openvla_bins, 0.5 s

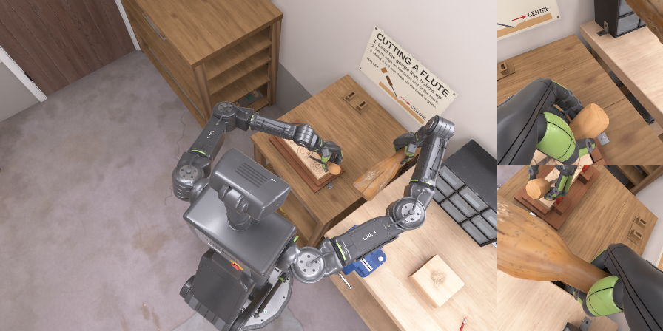R 557 -18 1297, 23 70 67, -55 -48 68, 0, tips 14 47 120, 21 47 124, 4 42 123, -12 47 122, -27 47 108. L 328 3 1414, 18 75 64, -86 43 -26, 32, tips 14 -20 124, 19 -68 125, 3 -67 125, -13 -62 122, -27 -63 109. Base. Camera 2278, -2 -42 -91

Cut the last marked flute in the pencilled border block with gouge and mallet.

100 94 179 151 150 154 0 128 128 128 128 128 128 128 128 128 128 128 128 128 128 128 128 128 128 128 128 128 46 128 128 128 128 128 128 128 128 128 128 128 128 128 128 128 128 128 128
